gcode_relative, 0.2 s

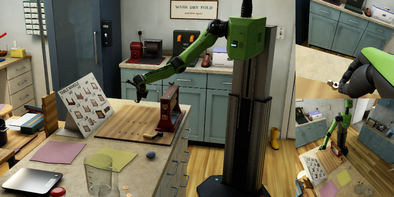R 353 -579 59, 1 -27 -96, -97 -22 5, 0, tips 16 42 124, 18 54 126, 6 45 63, -10 43 55. Base. Camera 2053 931 889, -72 -61 -34, -64 77 -1

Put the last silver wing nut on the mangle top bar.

G91 G1 X-0.1 Y-0.1 Z20.9 A0.0 B0.0 C0.0 S0.3
